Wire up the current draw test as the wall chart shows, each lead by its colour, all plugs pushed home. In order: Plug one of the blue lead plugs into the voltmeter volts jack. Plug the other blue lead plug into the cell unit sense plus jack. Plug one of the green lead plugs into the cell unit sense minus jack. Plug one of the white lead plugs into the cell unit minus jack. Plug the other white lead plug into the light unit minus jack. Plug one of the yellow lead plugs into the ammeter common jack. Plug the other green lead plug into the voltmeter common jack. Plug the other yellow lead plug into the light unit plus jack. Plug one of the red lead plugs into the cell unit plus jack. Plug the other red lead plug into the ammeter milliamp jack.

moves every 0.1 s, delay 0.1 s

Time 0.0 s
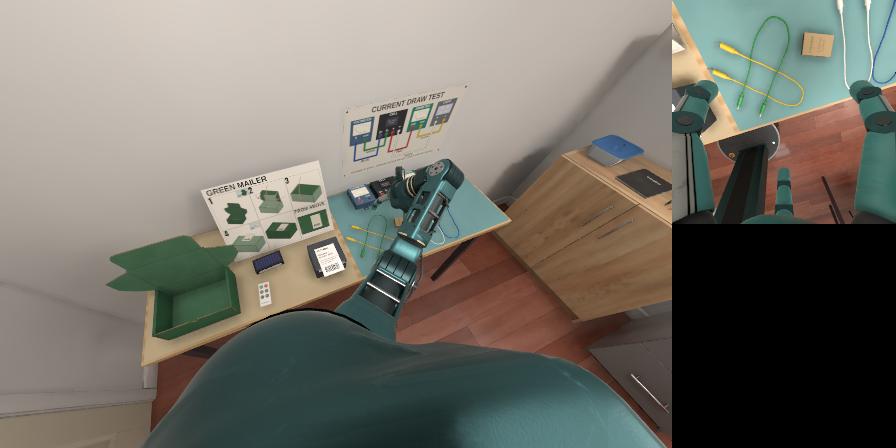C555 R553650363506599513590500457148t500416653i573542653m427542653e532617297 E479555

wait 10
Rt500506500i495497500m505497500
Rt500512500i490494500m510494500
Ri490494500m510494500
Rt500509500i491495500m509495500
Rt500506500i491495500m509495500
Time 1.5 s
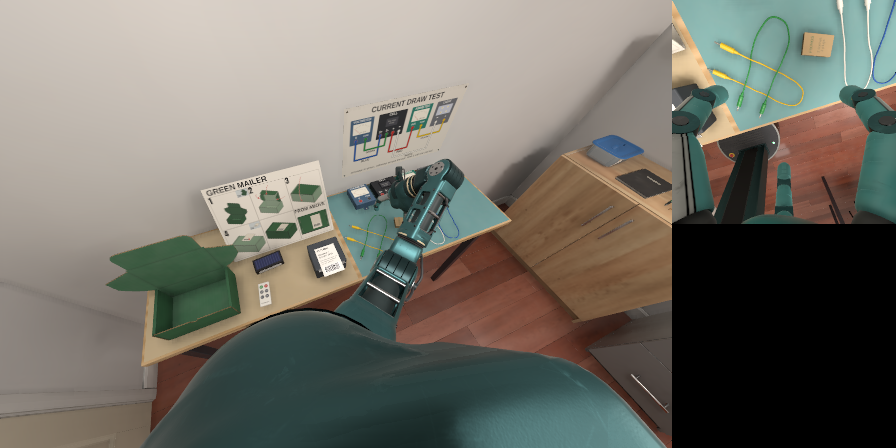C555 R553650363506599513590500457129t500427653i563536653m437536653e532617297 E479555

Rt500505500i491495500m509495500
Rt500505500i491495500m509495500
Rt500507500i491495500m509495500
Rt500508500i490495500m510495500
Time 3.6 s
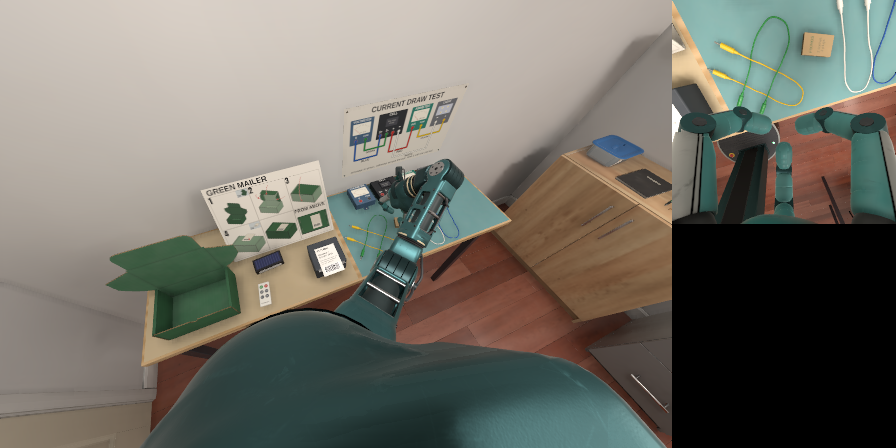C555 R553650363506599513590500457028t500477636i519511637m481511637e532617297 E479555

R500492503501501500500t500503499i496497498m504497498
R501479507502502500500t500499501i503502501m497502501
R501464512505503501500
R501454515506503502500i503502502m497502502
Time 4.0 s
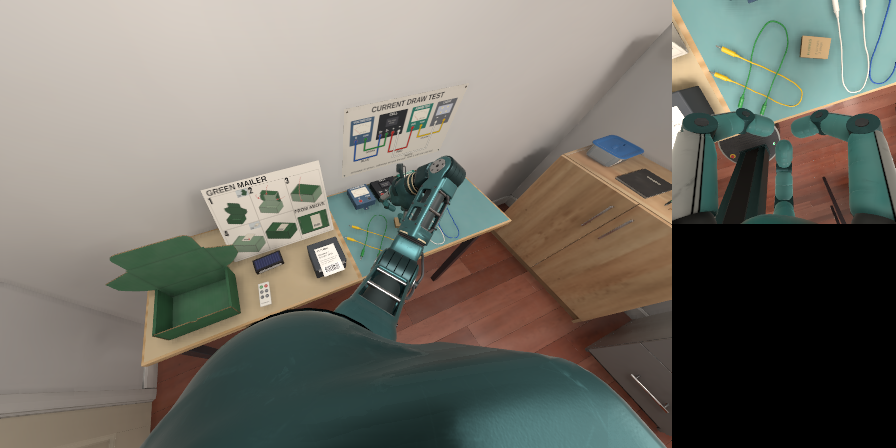C555 R553644365506599515589501455022t500480636i516509635m484509635e533614299 E479555

R497446518509504503500
R491442520512505505500
R478460520515505508500
R462489517518504512500
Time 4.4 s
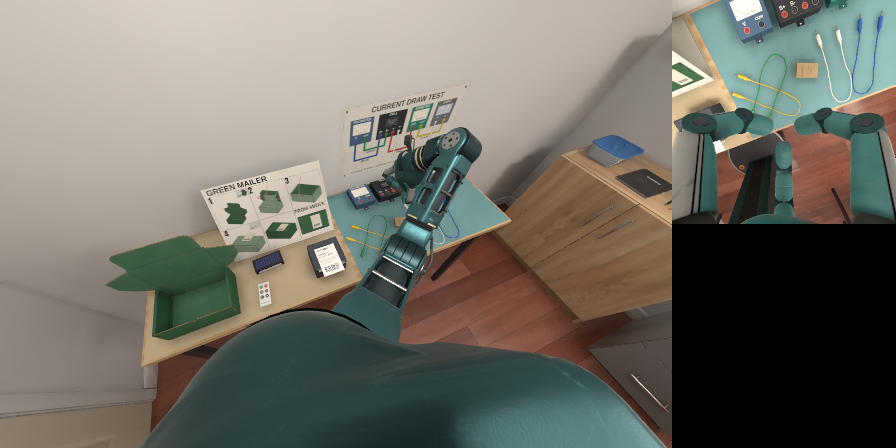C555 R552625372503596526587510451026t500479636i518511637m482511637e535608302 E479555

R449514508517501513500
R442522497512499511500
R440524488508497510500
R440524482506496509500
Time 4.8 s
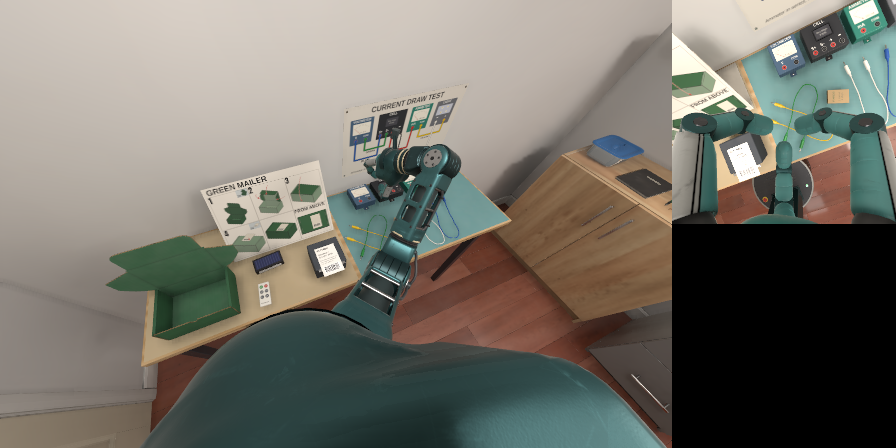C555 R533625376489588546582534454026t500479636i518511637m482511637e527621296 E479555

R441525480506497509500
R443528480507498510500
R444529479508498511500
R445528477507499510500
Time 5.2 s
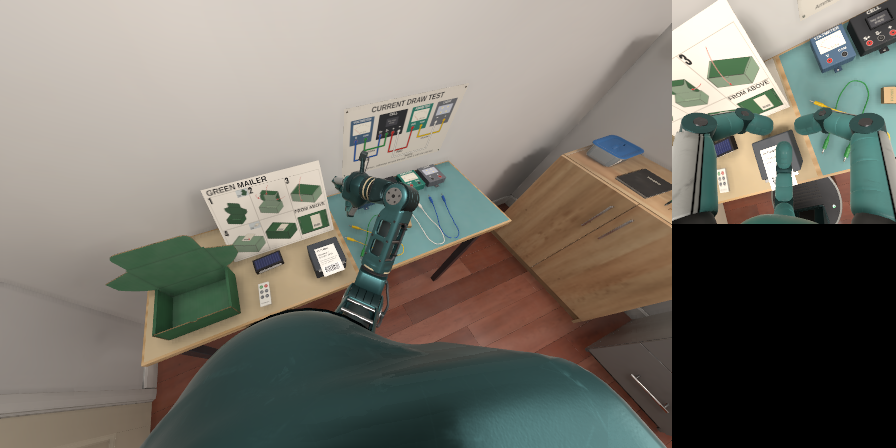C555 R505637368475580555577551462026t500479636i518511637m482511637e510639277 E479555

R445527476506499509500
R445525475506498509500
R448522476505498508500
R453519477504499508500
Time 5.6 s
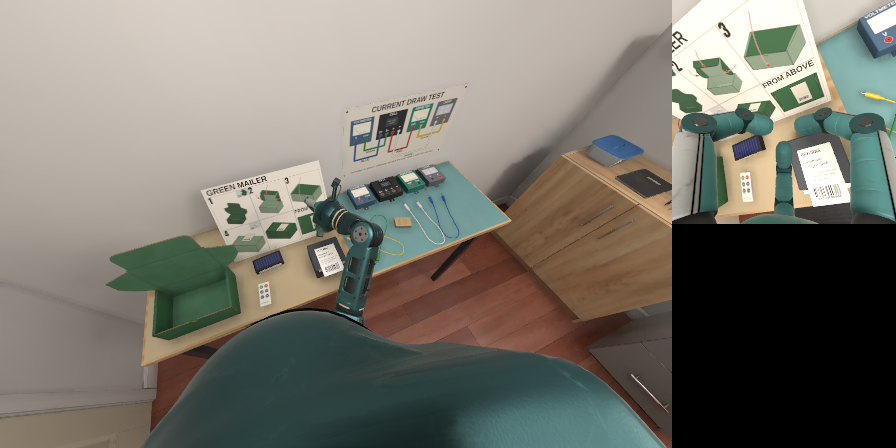C555 R484646359465571561571562468026t500479636i518511637m482511637e501645262 E479555

R458517479504499507500
R462515480504499506500
R467512482503499505500
R472510484502499505500
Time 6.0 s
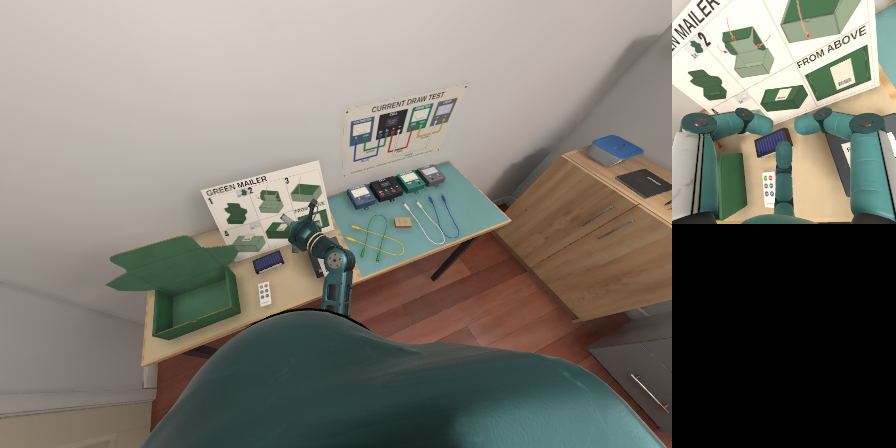C555 R466653350458564564565570472026t500479636i518511637m482511637e496648246 E479555

R477508486501499504500
R481507489501500503500
R488505493
R495502497
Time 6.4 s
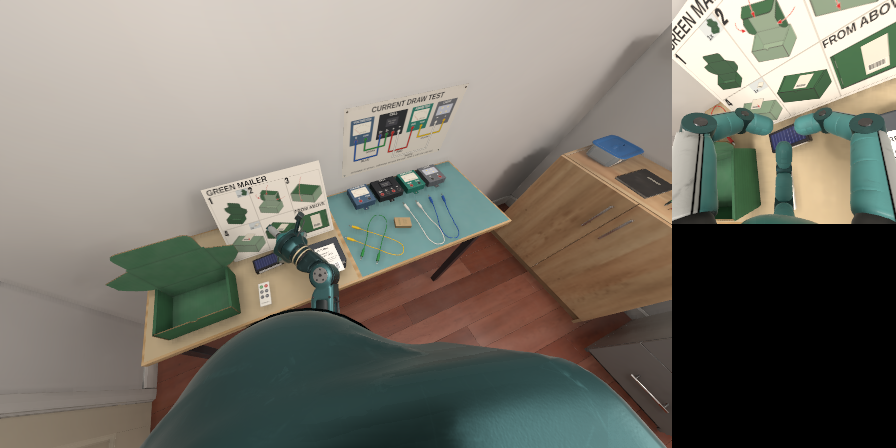C555 R455657345454560565562574474026t500479636i518511637m482511637e496648238 E479555

hold
hold
R500500500
R500497500
R500490500e500491501
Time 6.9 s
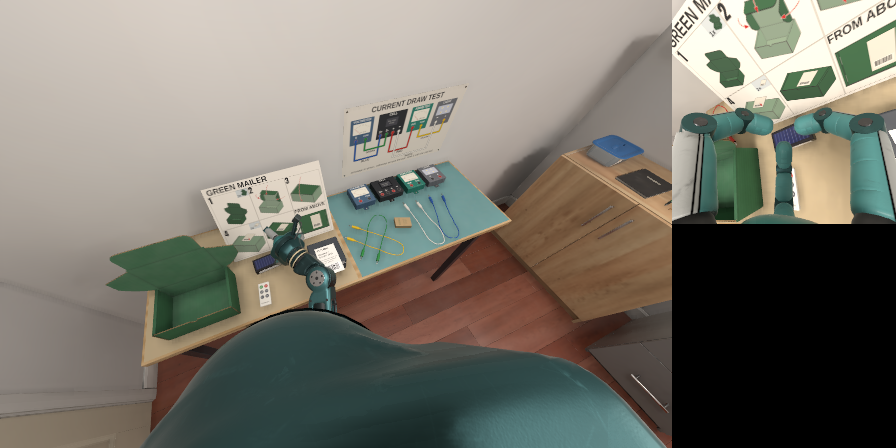C555 R454657344454560565561575474026t500479636i518511637m482511637e496648237 E479555

R500483500e500482501
R500481500e500478500
R500485500e500483500
R500492500e500491500
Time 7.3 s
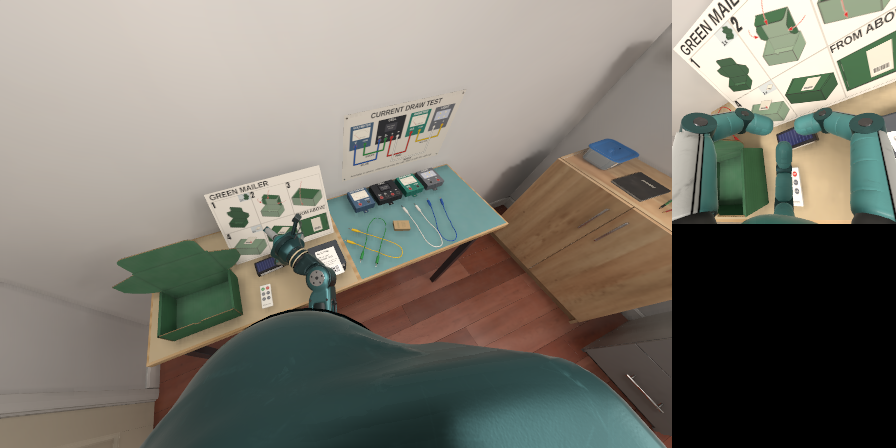C555 R454657344454560565561575474026t500479636i518511637m482511637e496649237 E479555

hold
hold
hold
hold
B500500498
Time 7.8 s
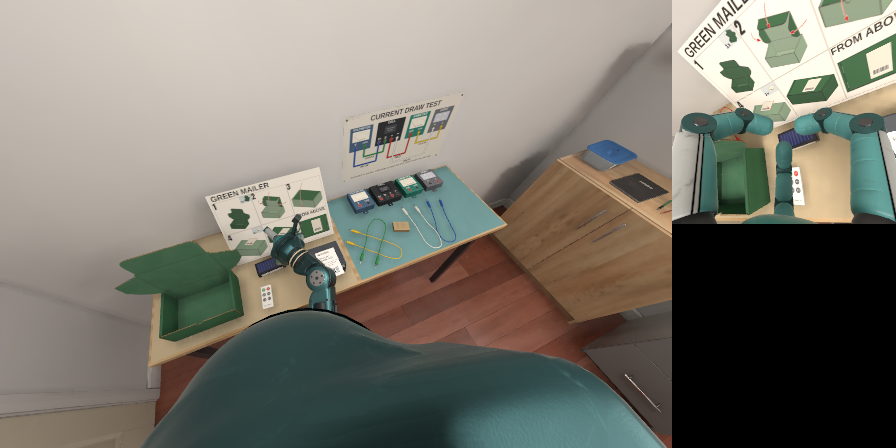C555 R454657344454560565561575474026t500479636i518511637m482511637e496648237 E479555

B500500493
B500500484
B499500474
B499500465
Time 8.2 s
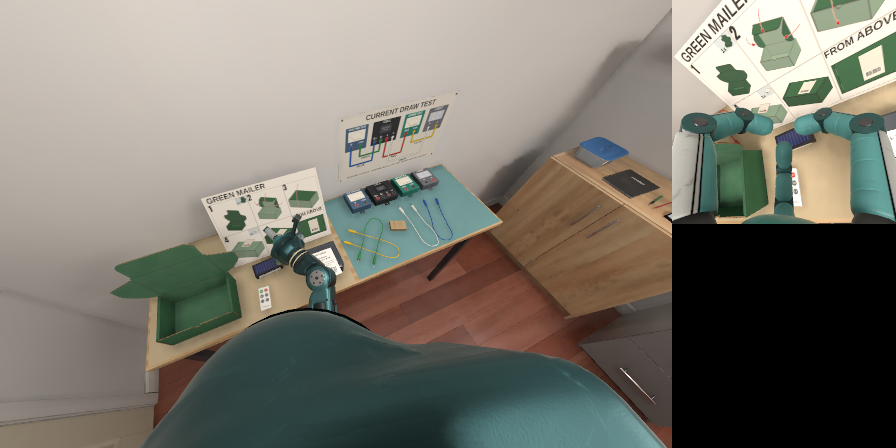C555 R454657344454560565561575474026t500479636i518511637m482511637e496648237 E479555

R501500500 B499500457
B499500449
B498500441
B498500434
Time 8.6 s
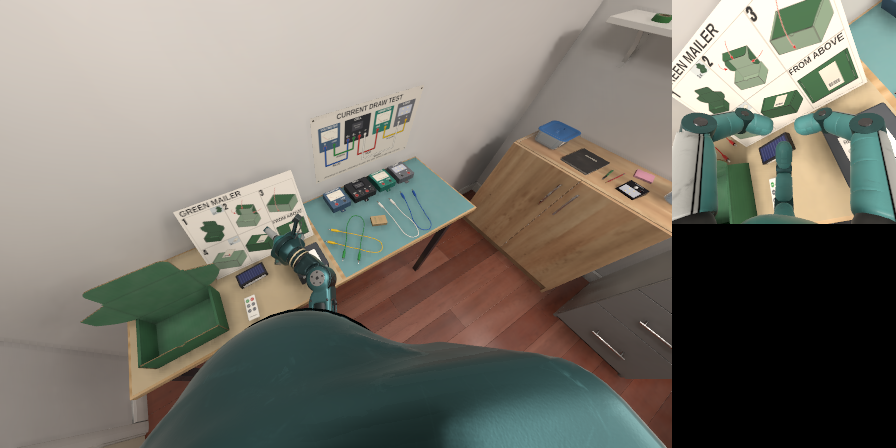C555 R454657344454560565561575474026t500479636i518511637m482511637e496648237 E479555

R501499500 B498500429
B498500425
B498500421
B498500417
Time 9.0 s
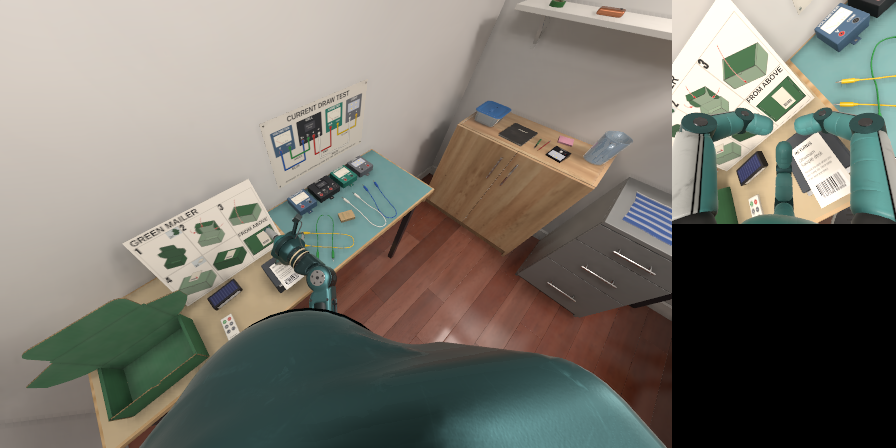C555 R454657344454560565561575474026t500479636i518511637m482511637e496648237 E479555

B498500416
B498500414
B498500415
B498500415
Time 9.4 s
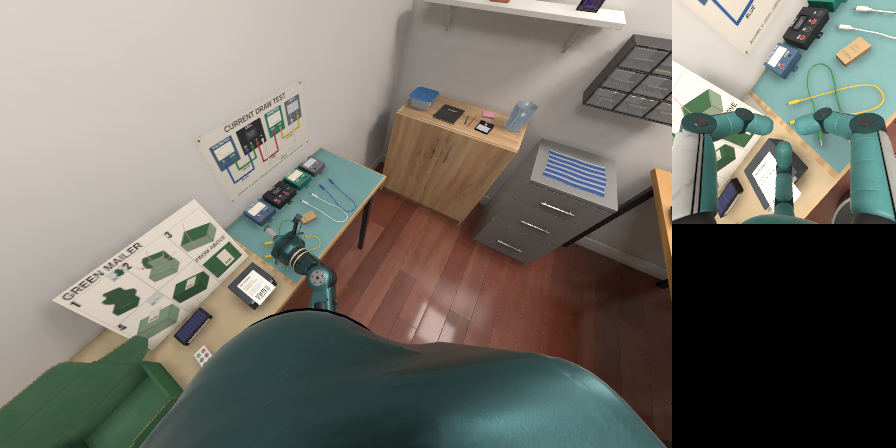C555 R454657344454560565561575474026t500479636i518511637m482511637e496648237 E479555

B498500418
B498500421
B498500425
B498500430
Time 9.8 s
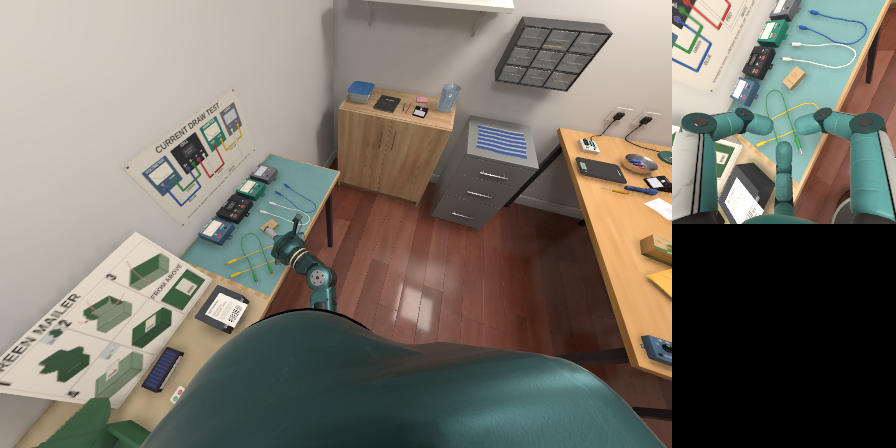C555 R454657344454560565561575474026t500479636i518511637m482511637e496648237 E479555

B498500437
B499500443
B499500451
B499500459
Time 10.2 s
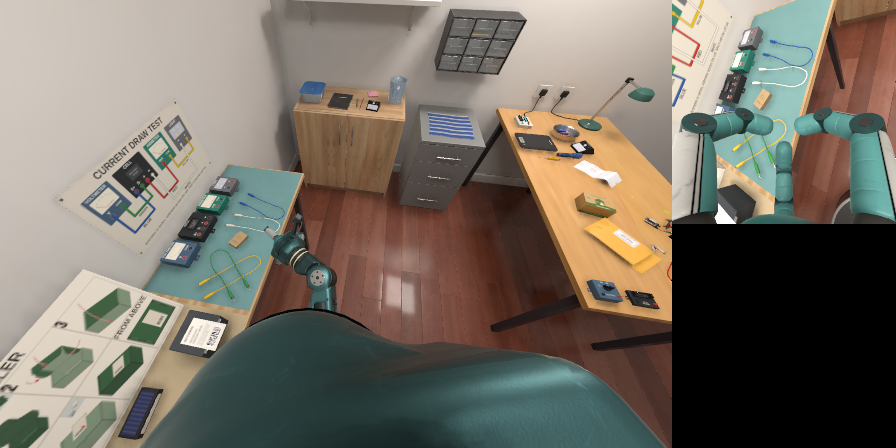C555 R454657344454560565561575474026t500479636i518511637m482511637e496648237 E479555

R499501500 B499500467
B499500476
B500500485
R499500499
